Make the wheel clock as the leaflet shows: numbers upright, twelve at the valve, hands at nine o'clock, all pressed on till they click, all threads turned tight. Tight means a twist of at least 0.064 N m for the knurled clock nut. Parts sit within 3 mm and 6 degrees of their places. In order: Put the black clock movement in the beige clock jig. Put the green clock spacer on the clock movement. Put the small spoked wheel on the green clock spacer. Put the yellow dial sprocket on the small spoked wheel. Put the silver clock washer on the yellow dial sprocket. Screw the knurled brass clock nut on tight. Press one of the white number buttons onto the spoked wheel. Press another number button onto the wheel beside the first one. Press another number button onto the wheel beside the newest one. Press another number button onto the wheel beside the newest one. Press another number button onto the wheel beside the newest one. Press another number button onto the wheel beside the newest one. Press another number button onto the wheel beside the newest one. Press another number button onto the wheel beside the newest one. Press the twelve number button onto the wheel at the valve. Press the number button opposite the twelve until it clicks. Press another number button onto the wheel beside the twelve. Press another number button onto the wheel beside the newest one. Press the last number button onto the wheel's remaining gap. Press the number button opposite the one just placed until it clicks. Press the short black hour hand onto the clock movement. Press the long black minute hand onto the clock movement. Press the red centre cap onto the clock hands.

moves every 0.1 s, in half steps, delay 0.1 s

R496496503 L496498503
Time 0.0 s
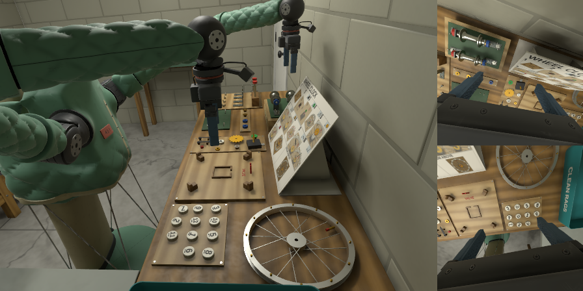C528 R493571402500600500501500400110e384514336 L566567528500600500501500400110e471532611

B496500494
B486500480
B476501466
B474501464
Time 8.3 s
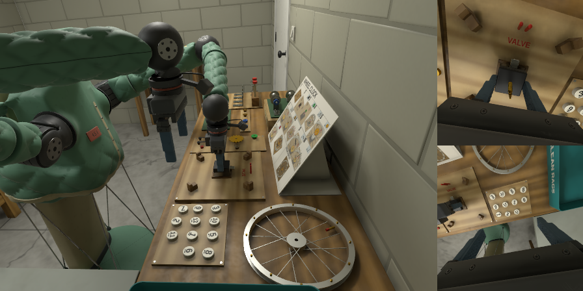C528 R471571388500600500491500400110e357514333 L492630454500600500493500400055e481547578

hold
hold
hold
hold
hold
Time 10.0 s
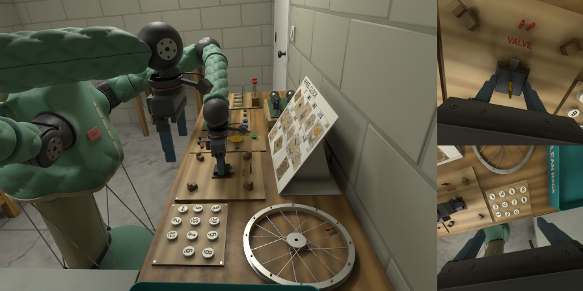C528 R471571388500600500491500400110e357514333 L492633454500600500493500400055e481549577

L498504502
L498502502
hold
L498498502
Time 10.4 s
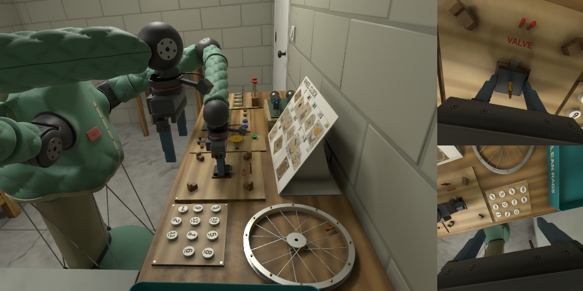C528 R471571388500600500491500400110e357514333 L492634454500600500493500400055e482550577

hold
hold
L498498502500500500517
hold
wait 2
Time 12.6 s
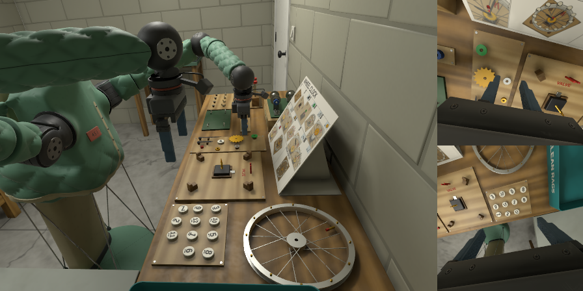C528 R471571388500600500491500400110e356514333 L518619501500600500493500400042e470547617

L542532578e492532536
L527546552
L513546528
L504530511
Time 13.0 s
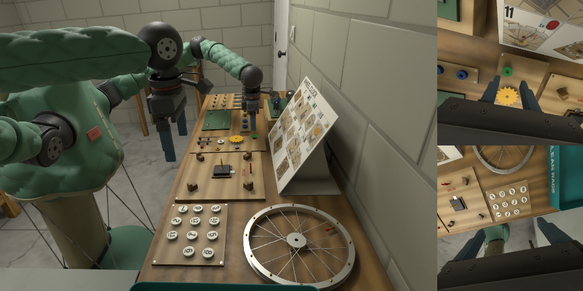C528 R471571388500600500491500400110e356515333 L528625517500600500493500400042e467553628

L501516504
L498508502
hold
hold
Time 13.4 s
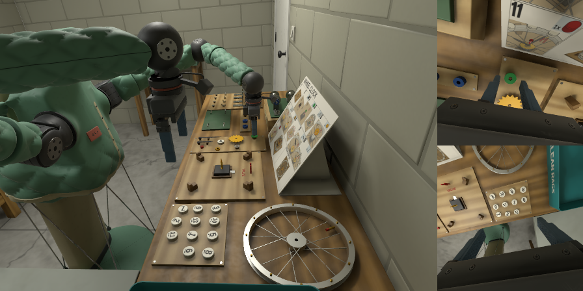C528 R471571387500600500491500400110e356515333 L528630518500600500493500400042e468556628

hold
L496508501
L496518501
L496522501
L498516502
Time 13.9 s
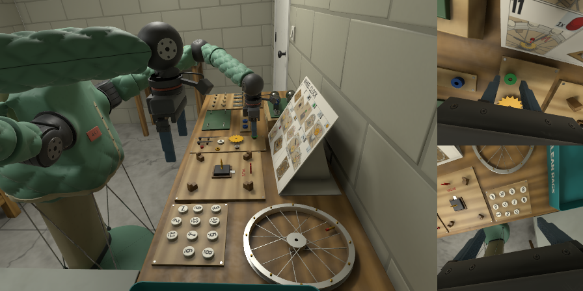C528 R471571388500600500491500400110e357515333 L528633518500600500493500400042e468557628

L498508502
hold
hold
L498496502500500500460
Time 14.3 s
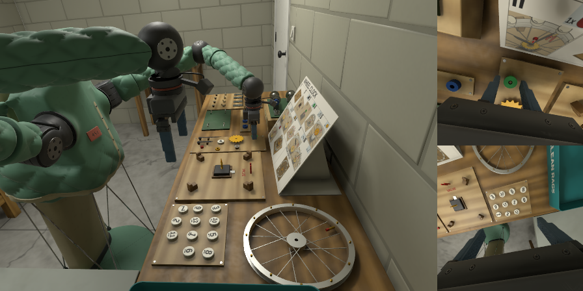C528 R471571388500600500491500400110e356515333 L528635518500600500493500400042e468558628

L498496502500500500460
L498498500500500500460
L498498500500500500473
hold
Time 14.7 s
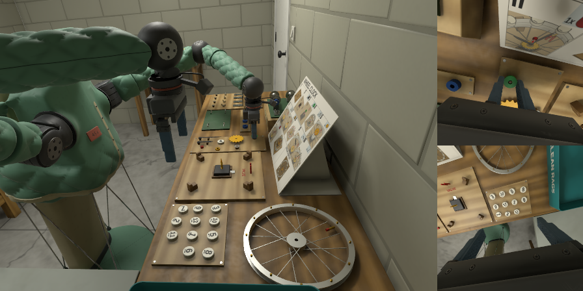C528 R471571388500600500491500400110e356515333 L528635518500600500493500400026e468558628

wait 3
L498484502e503492491
L498466500
L493440493
L484424480
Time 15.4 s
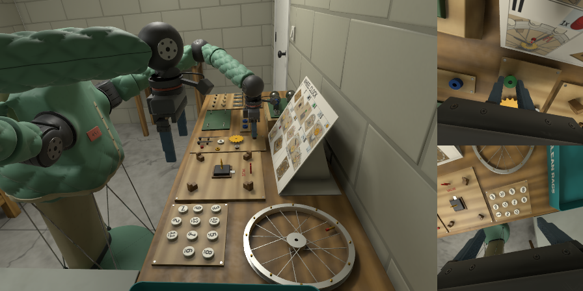C528 R471571388500600500491500400110e357515333 L528632518500600500493500400026e468556628

L472428456e508468466
L459444430e517468446
L447468408e527478430
L442488398e531488422
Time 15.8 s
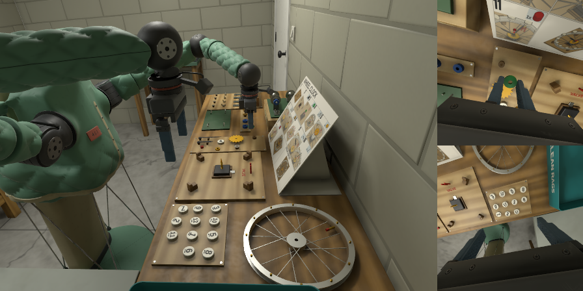C528 R471571388500600500491500400110e356515333 L523619509500600500493500400026e468549623

L437498395e532492417
L437498393e531492411
L437496393e529494408
L437498393e526494404
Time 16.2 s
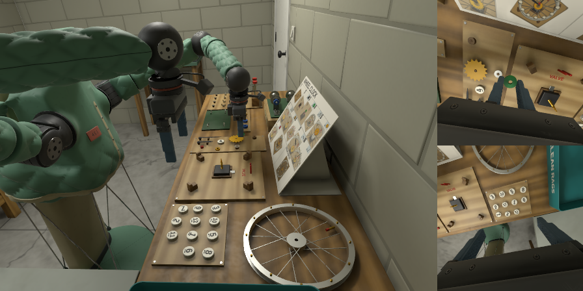C528 R471571387500600500491500400110e357514333 L511618487500600501493501400026e474545607

L437498393e523496401
L439498397e522498403
L448498414e516500416
L460498432
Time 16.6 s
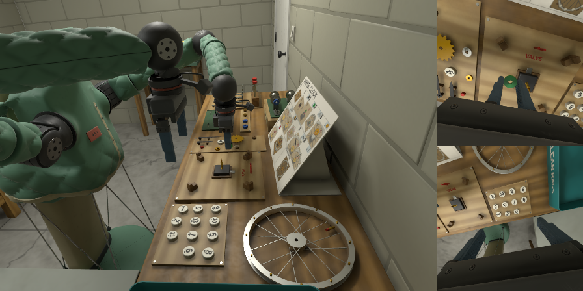C528 R471571387500600500491500400110e357514333 L498618465500600501493501400026e477542588

L475504460
L484508478
L493508493
hold
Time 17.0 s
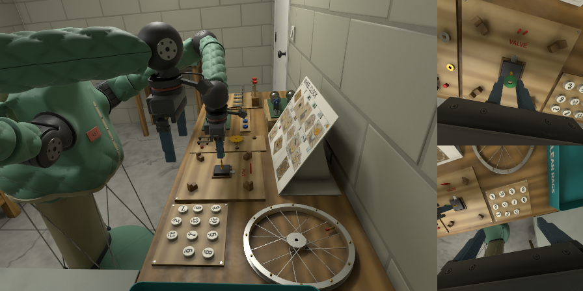C528 R471571388500600500491500400110e357514333 L492619455500600500493500400026e479542579

L498500502
hold
hold
hold
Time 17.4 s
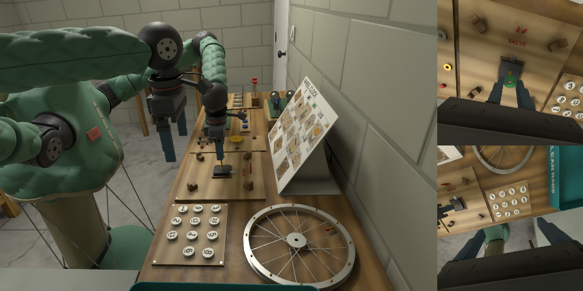C528 R471571387500600500491500400110e357514333 L492620454500600500493500400026e479542578

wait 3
L498502502
L498510502
L498518502
L498520502
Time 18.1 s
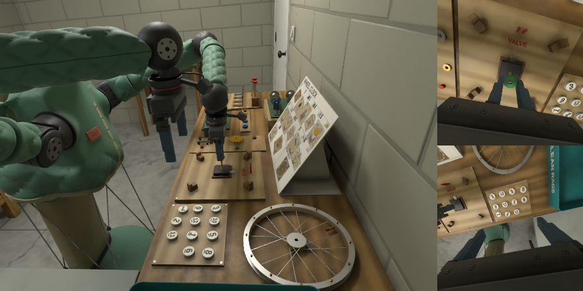C528 R471571388500600500491500400110e357514333 L492621454500600500493500400026e479543578

L498518502
L496512503
hold
hold
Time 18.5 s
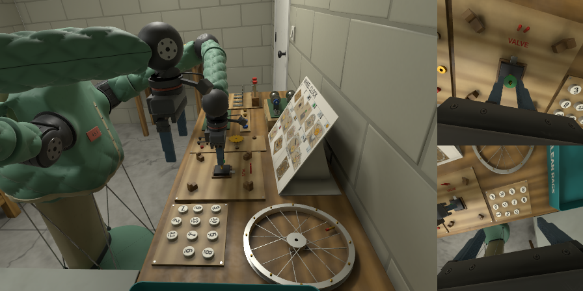C528 R471571388500600500491500400110e357514333 L492625454500600500493500400026e480545578

hold
L498506502
L500514502
L500524500e506514489
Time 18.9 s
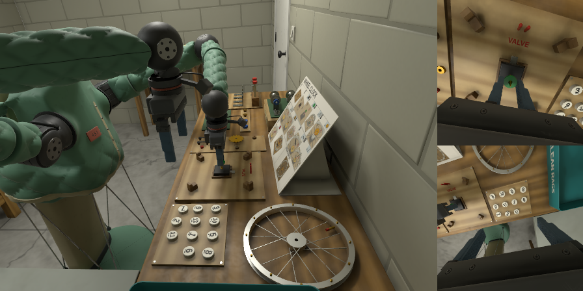C528 R471571388500600500491500400110e357514333 L492627454500600500493500400026e480546578

L498526500e506514489
L498520500e507516491
L498512502
hold
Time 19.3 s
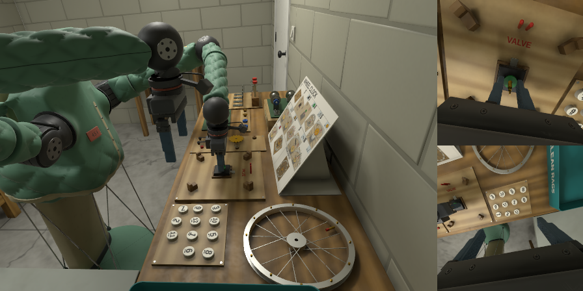C528 R471571387500600500491500400110e357514333 L492632454500600500493500400026e481547577

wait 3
R498496500500502500500
R497494496502504498500
R497494492502504498500
R494492489504506497500
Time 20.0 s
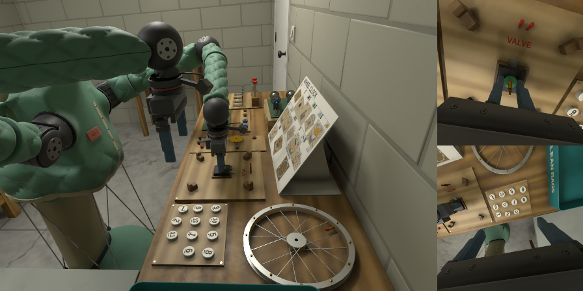C528 R471571387500600501489501401110e356515333 L492632454500600500493500400026e481548577

R496492487504508497500
R495490485506510497500
R495488483505510495500
R494488479507512495500e490516490
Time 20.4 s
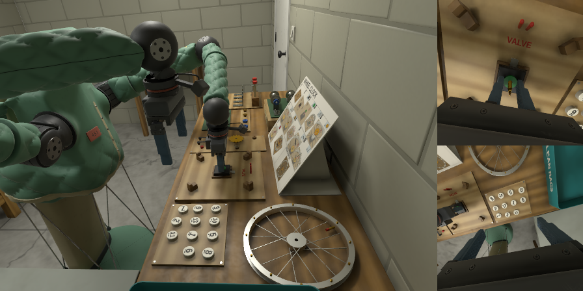C528 R471570384502600504484504401110e353517331 L492632454500600500493500400026e481548577

R494488475507514495500e488518488
R493488471509516494500e485522486
R493488471511516494500
R493490469511518494500
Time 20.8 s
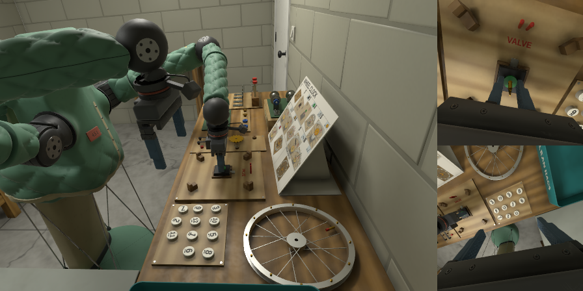C528 R470568378507599509475510404110e348522327 L492632454500600500493500400026e481548577

R494492466511520494500
R494490466513520494500e483532483
R494490465515520493500e481534483
R492490463515522493500
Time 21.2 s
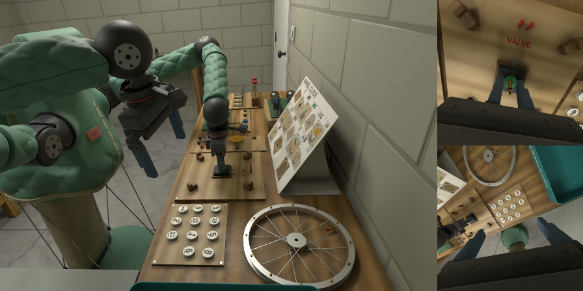C528 R469567371513598517462520410110e342530323 L492632454500600500493500400026e481548577

R492494463517522495500
R494496463519522495500
R495498462519522495500e487548482
R498500464519522495500e487548484
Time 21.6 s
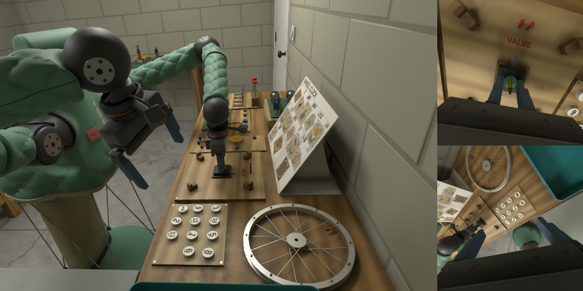C528 R468566363521594526450533420110e337541318 L492632454500600500493500400026e481548577

R498502466519522495500e489552484
R498506466522522496500e493558483
R500508465522520496500e497558484
R502512467520518497500e500558486
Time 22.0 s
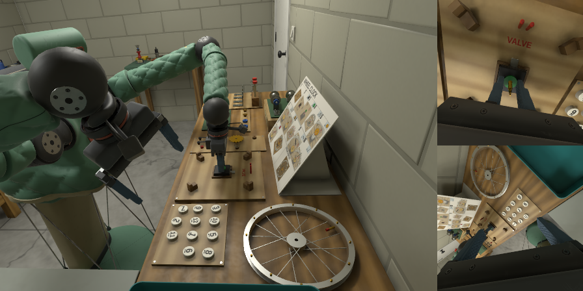C528 R468567354529589536440546435110e332554314 L492632454500600500493500400026e481548577

R505516469518516499500e504558487
R505520471518514499500e508560488
R506524475516512499500e507556491
R506528479514512500500e507538495
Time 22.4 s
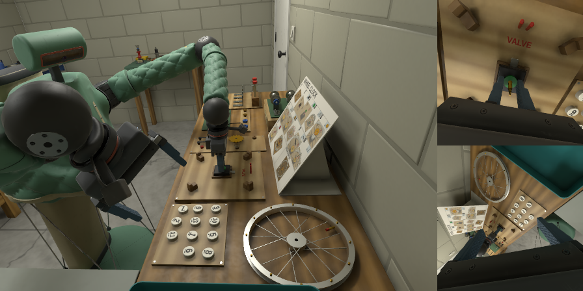C528 R470571347535582545434556450110e332569311 L492632454500600500493500400026e481548577

R511530482512510500500e508528497
R513532483510508500500e513538496
R516536487510508500500e525554494
R519536493510506500500e530564495
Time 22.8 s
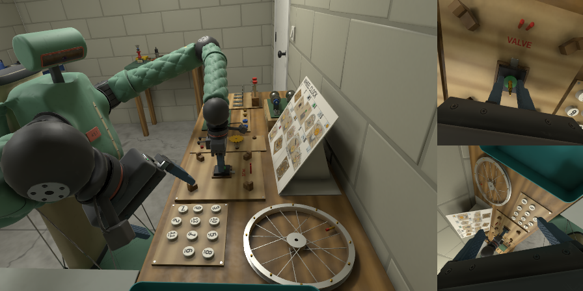C528 R473578343539578550430560461110e333577310 L492632454500600500493500400026e481548577

R524536498510504500500e542584495
R529538503508504501500e556594496 Le504508489
R534536508508504501500e557588498
R538530518508502501500e565582503
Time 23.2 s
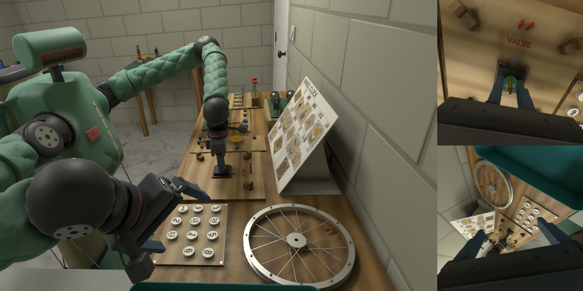C528 R479586341540574554429562468110e338587309 L492632454500600500493500400026e481548577

R543528523506500501500e568572504
R545528525506500501500e566558507
R546524531504500501500e566552509
R547522535504498501500e569544510
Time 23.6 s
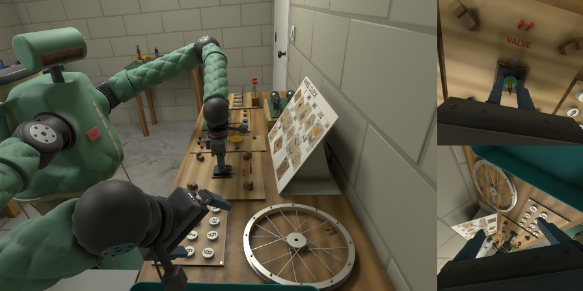C528 R488593345540571558428563472110e349599310 L492632454500600500493500400026e481548577

R547520538502496502500e571536512
R547520538500494500500e571534514
R548520542496492501500e574526516
R546522541494490499500e572518516
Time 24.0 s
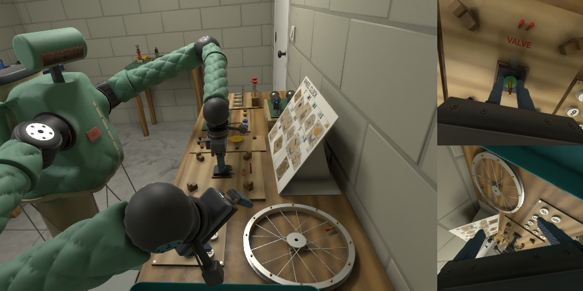C528 R499598352537571560428563471110e361605311 L492632454500600500493500400026e481548577

R546524541492486499500e570510516
R543526539489484498500e572506518
R541524538487482498500e568504519
R536524534486480498500e566498519
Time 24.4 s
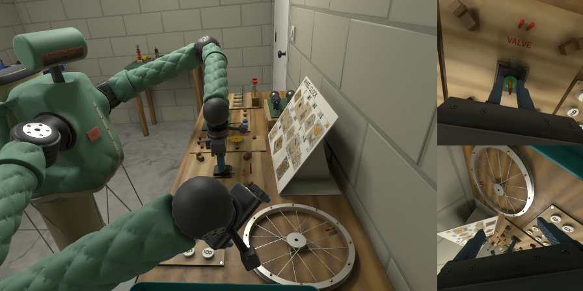C528 R509604360531574560431561461110e374606314 L492632454500600500493500400026e481548577

R534522533485480496500e564494519
R532520533483480497500e562490520
R529518529484480499500e560486520
R531516529482478499500e561484522
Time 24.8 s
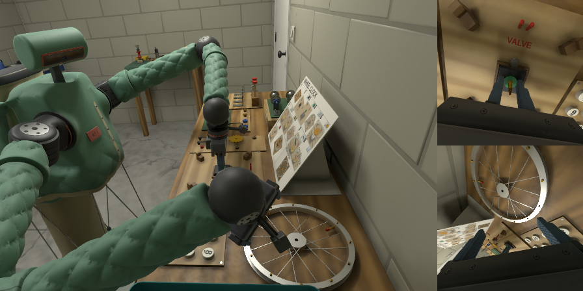C528 R517609367524580555439557445110e385604317 L492632454500600500493500400026e481548577

R529512525483478497500e561478522
R527510526483480497500e554476521
R524506524482480499500e555474523
R524504520482480499500e553474523
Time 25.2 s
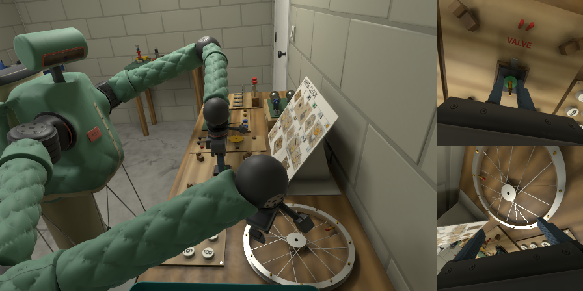C528 R524613372517586548450550429110e395599320 L492632454500600500493500400026e481548577

R523502518482480499500e551472524
R521500517484482499500e549476524
R518494513484484499500e547470522
R518494511482484499500e543468525
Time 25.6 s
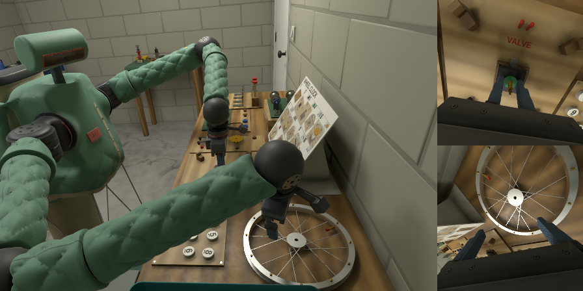C528 R529615375511591539461540417110e403592324 L492632454500600500493500400026e481548577

R516492509482484499500e543468525 Le504510489
R515490505484484501500e539468524
R513490504484486501500e534470522
R513488502484488501500e537468524
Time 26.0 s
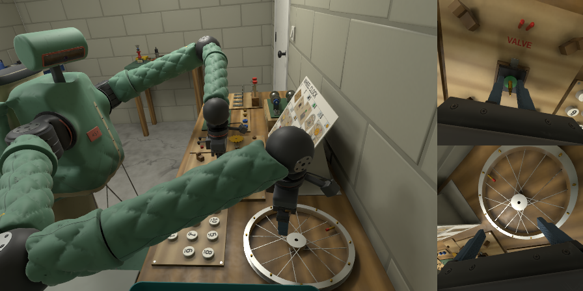C528 R533614377507596529471529409110e409585327 L492632454500600500493500400026e481547577

R512488500486488500500e532472523
R512484500486488500500e535472524
R508484499486490500500e532474523
R506484497486490500500e528472522
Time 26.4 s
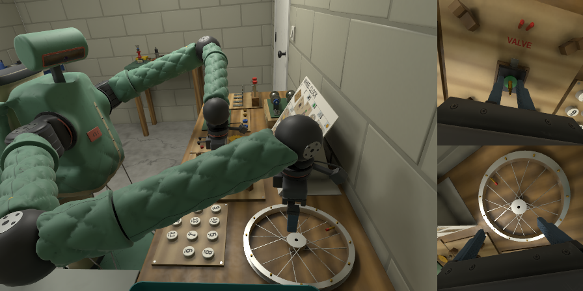C528 R536612376504598519479520404110e413577330 L492632454500600500493500400026e481547577

R505484495488490500500e526476520
R505482495488492502500e524478520
R505484495490494502500e528482522
R506484497490494502500e524484520
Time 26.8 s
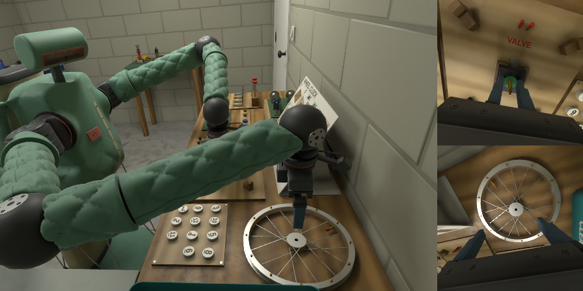C528 R537610375502599510486510402110e416571333 L492632454500600500493500400026e481547577

R504486497492494499500e523484518
R502486498492494499500e521486517
R499488496492496501500e517488515
R499486496494496501500e519492515
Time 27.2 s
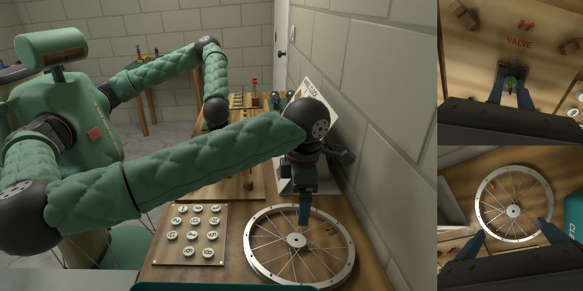C528 R539607374501600504490504401110e417567335 L492632454500600500493500400026e481547577

R502488498496496501500e519494515
R500492500496498501500
R500492500
hold
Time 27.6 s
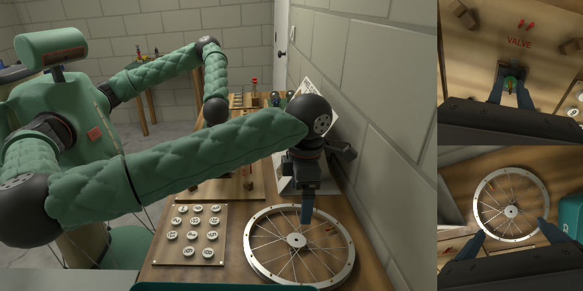C528 R539606373500600501492501400110e418564336 L492632454500600500493500400026e481547577

hold
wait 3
R495492505
hold
hold
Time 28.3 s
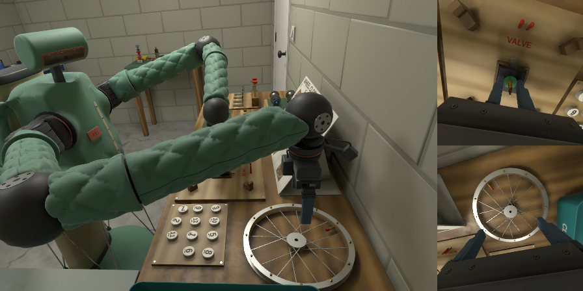C528 R539605373500600500492500400110e418564336 L492632454500600500493500400026e481547577

R496496503
hold
hold
L498498502500500498515
hold
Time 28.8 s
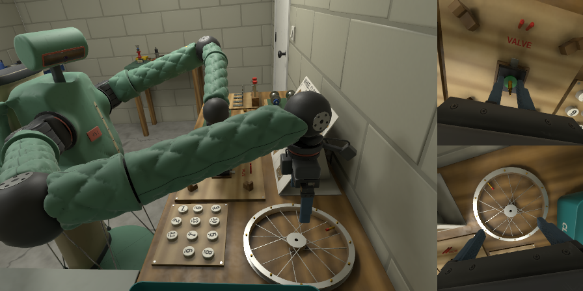C528 R539605373500600500492500400110e418564336 L492632454500600500493500400026e481547577

hold
hold
L498490500
R498494502 L498476500
R498506502500510500500 L499456504
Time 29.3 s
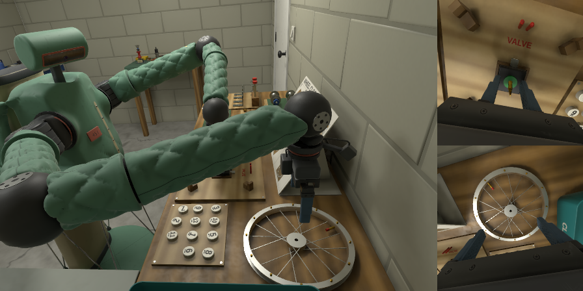C528 R539605373500600500492500400110e418564336 L492632454501600500493500400041e481547577

R496530503500532500500 L500436510
R496548501498554500460 L503436528500498502540
R498552500498568498460e511518504 L512454555500494500540
R498548502498574498460 L519476586500492500540e488498569
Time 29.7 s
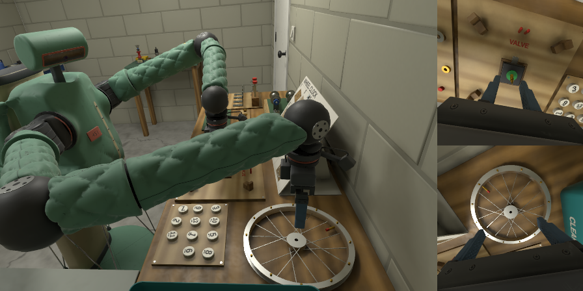C528 R539611373500600500472500404110e418566335 L493621456500600500493500400041e479543580

R499544504500574500460 L525490607500490500540e484506586
R496548503500570500500 L526494617500488500519e482512594
R498552500500560500500 L529498619500486500500e480518595
R498548500500544500500 L529498621500486500500e476518594
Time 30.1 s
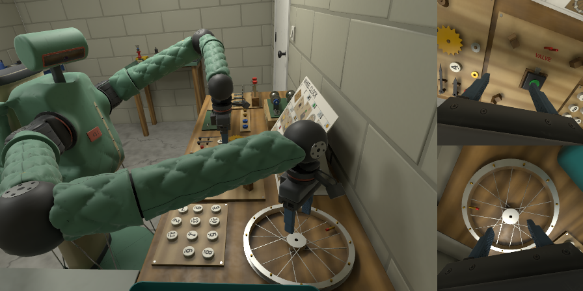C528 R539622373500600499427499431069e418568335 L498619476501600500500500400084e475542599

R498536500 L529498621500486500500e471518592
R498520500 L526502617500488500500e470522586
R498508502500500498500 L525512611500492500500e473528576
L520528594e480534560
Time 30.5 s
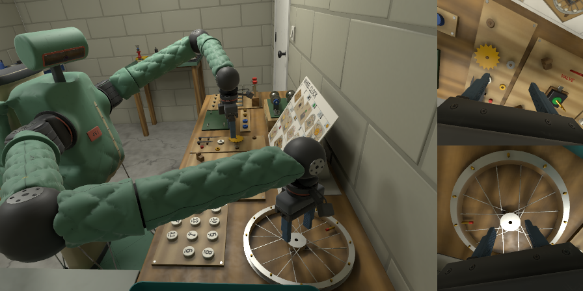C528 R539630373499600500415499447062e418571334 L504619501501600500510500400084e467544621

L515544564500498500500e494536534
L508548537
R498498500 L503536516
L499520504
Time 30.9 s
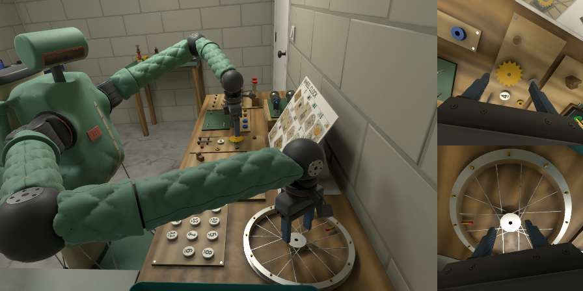C528 R539631373500600499415500447062e418571334 L508627515500600500512500401084e463550632

L498510502
hold
hold
L496498503
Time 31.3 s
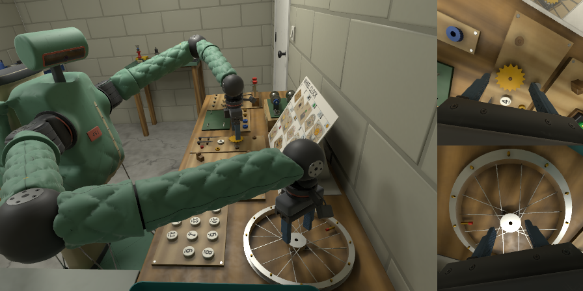C528 R539631373500600500415500447062e418571334 L508630516501600500512500401084e464551633

hold
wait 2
R498502500
R498512498
R496522499
